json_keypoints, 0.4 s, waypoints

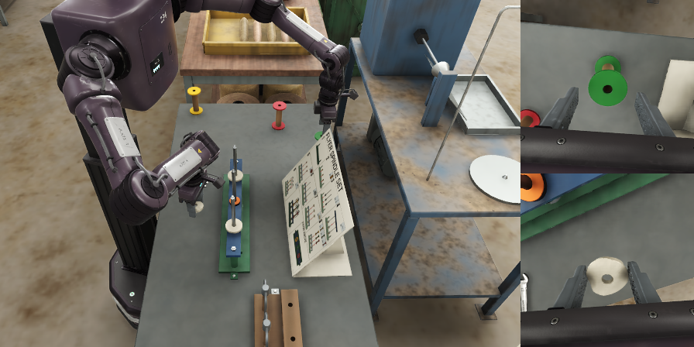R 245 -129 115, 0 0 -100, -1 -100 0, 49. L 561 324 141, -1 0 -100, 29 -96 -1, 69. Base. Camera 642 -888 1124, -18 68 -72, 96 27 2
{"right": {"points": [245.2, -129.4, 234.8, 245.1, -94.7, 114.8, 244.3, -164.0, 114.8]}, "left": {"points": [561.6, 323.6, 260.6, 573.9, 281.5, 140.3, 548.2, 366.7, 140.8]}, "base": [0.0, 0.0, 0.000]}

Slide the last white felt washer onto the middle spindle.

{"right": {"points": [303.8, -68.3, 364.8, 303.7, -33.7, 244.8, 303.0, -102.9, 244.8]}, "left": {"points": [561.9, 323.7, 260.3, 574.1, 281.7, 140.0, 548.4, 367.0, 140.6]}}
